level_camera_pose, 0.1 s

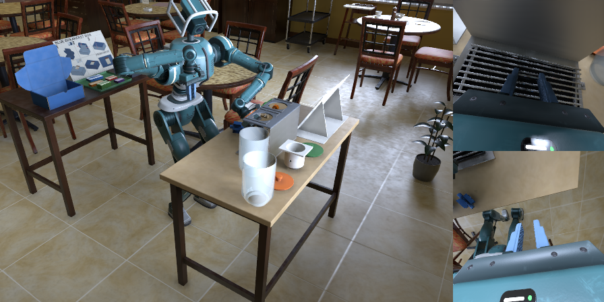R -163 702 1686, 0 100 0, -56 0 -83, 22. L 201 947 1752, 64 63 -43, -56 0 -83, 39. Base. Camera 1009, 0 51 86, 100 -1 0
R459675672500600500444500417022 L550737688564563457444500417039 B500500500

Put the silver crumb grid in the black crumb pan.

L550737689562565457444499417000
